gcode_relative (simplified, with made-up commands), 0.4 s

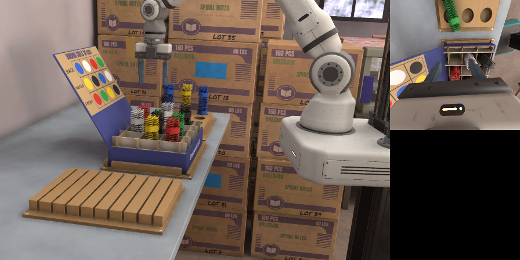R 574 -212 204, 0 1 -100, -99 12 0, 66. Base. Camera 458 1178 447, -2 -96 -28, -100 1 4

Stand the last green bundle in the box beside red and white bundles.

G91 G1 X-13.8 Y-57.8 Z-53.8 A1.1 B-0.4 C7.8 S66.0
